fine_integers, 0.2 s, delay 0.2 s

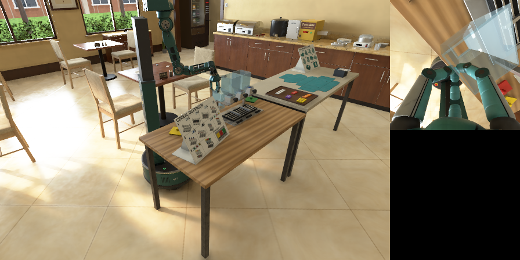R 454 -98 883, 5 -15 -99, -66 -75 8, 0, tips 0 -6 151, 10 6 153, -6 3 152. Base. Camera -320 -1831 1613, 27 82 -51, 95 -32 -2
45390,-9792,88311,28194,-10560,1526,0,0,-609,15114,1014,585,15284,-590,341,15199,0,0,0

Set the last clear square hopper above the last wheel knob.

49675,-8513,95564,28336,-10270,1541,1759,0,1242,14014,-1742,-1018,13234,1859,-1109,13249,4,0,-1
